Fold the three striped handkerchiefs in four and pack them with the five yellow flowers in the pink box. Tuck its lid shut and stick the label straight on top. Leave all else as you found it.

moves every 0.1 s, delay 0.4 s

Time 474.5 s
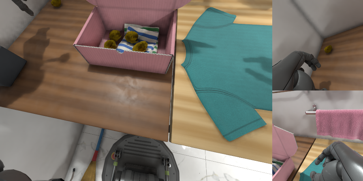C569 R565524308436574520520491598008t515530624i515564625m507544574r490540566l478539559e632536223 L405540349492598519539521410053t515487625i524419626m507419626r490460566l479461560e372529260 E508542

R500501499
hold
hold
hold
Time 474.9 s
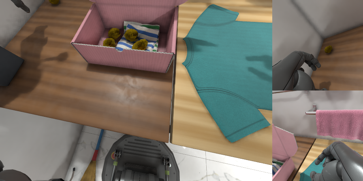C569 R564523307436574520520491598008t515530624i515564625m507544574r490540566l478539559e632536223 L405538348492598519539521410053t515487625i524419626m507419626r490460566l479461560e373528260 E508542

L501500499e500494500
Le499489497
Re500499500 L500499499e500485494
Le501484495
Le501485495
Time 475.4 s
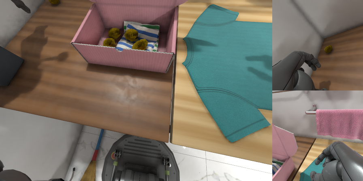C569 R564523307436574519520491598008t515530624i515564625m507544574r490540566l478539559e632536223 L405539348492598519539521410053t515487625i524419626m507419626r490460566l479461560e373529260 E508542

Le501486495
Le502484495
Le502485495
Le503483495
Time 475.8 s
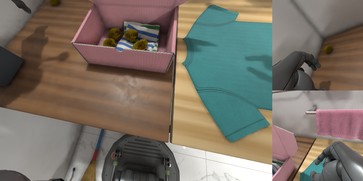C569 R564523307436574519520492598008t515530624i515564625m507544574r490540566l478539559e632535223 L405539348491598519539521410053t515487625i524419626m507419626r490460566l479461560e372524258 E508542

Le503482494
Le504482495
hold
hold
